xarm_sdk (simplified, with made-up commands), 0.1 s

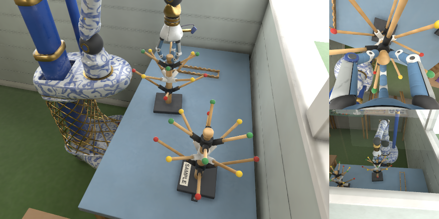R 453 -136 287, -1 -1 -100, -26 -97 1, 29, tips 0 -22 144, 15 12 145, -23 10 146. Base. Camera 487 -980 819, -5 70 -71, 100 8 1
arm.set_servo_cartesian([453.2, -136.1, 286.7, 179.5, 0.3, -15.2])
arm.set_gripper_position(171)
arm.move_thumb(0.0, -22.0, 144.5)
arm.move_index(15.1, 12.3, 145.3)
arm.move_middle(-23.3, 10.4, 145.6)
base.move(0.0, 0.0, 0.0)

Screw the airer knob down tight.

arm.set_servo_cartesian([452.8, -136.2, 287.6, 179.5, 0.3, -7.7])
arm.set_gripper_position(182)
arm.move_thumb(0.0, -23.5, 144.5)
arm.move_index(17.0, 12.8, 145.3)
arm.move_middle(-23.7, 11.4, 145.6)
base.move(0.0, -0.1, 0.0)
